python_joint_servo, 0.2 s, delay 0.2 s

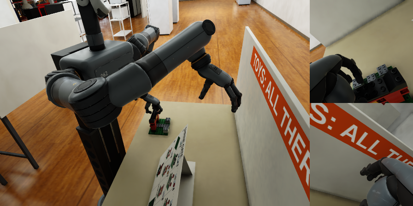R joints 94 42 -63 95 -114 90 -109, 537 50 1237, 0 0 -100, 100 0 0, 96, tips 17 -13 122, 29 106 123, 6 107 125, -18 107 121. L joints -51 90 -61 133 -63 -65 151, 82 292 870, 1 -9 -100, -87 -50 4, 15, tips 17 -24 108, 26 -67 108, 6 -45 64, -13 -42 57. Torso joints 766. Base. Camera 675 -517 1606, -49 68 -55, 84 53 -9
right.servo_j([1.640, 0.733, -1.096, 1.658, -1.981, 1.578, -1.909])
right.gripper.move(0.096)
right.move_thumb(0.017, -0.013, 0.122)
right.move_index(0.029, 0.106, 0.123)
right.move_middle(0.006, 0.107, 0.125)
right.move_ring(-0.018, 0.107, 0.121)
left.servo_j([-0.890, 1.576, -1.064, 2.322, -1.099, -1.136, 2.631])
left.gripper.move(0.015)
left.move_thumb(0.017, -0.024, 0.108)
left.move_index(0.026, -0.067, 0.108)
left.move_middle(0.006, -0.045, 0.064)
left.move_ring(-0.013, -0.042, 0.057)
torso.move(0.766)
base.move(0.000, 0.000, 0.000)

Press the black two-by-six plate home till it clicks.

left.servo_j([-0.867, 1.666, -1.061, 2.300, -1.220, -1.037, 2.574])
left.gripper.move(0.010)
left.move_thumb(0.018, -0.028, 0.108)
left.move_index(0.026, -0.063, 0.109)
left.move_middle(0.006, -0.044, 0.075)
left.move_ring(-0.013, -0.040, 0.067)
